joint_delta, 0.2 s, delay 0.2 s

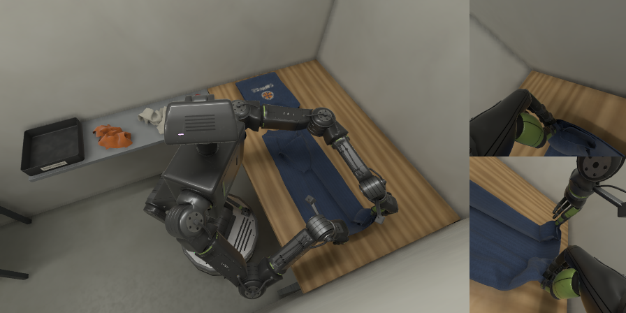R joints 46 13 -40 104 34 -93 18, 505 -17 101, -1 0 -100, 83 56 -1, 0, tips 13 40 125, 16 56 125, 3 53 126, -13 48 122, -28 49 109. L joints 88 21 -95 67 55 -68 69, 673 125 102, 0 1 -100, -97 -25 -1, 0, tips 15 -35 124, 21 -49 125, 7 -47 126, -13 -47 122, -28 -49 109. Torso joints 361. Base. Camera 265 -376 1042, -20 50 -84, 93 36 -1

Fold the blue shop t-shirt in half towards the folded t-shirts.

R499502504492506506494500t507537481i503480491m501489495r500499500l500499500 L498491500485502503494500t504466484i497519491m498511494r500499500l500500500 B485515500
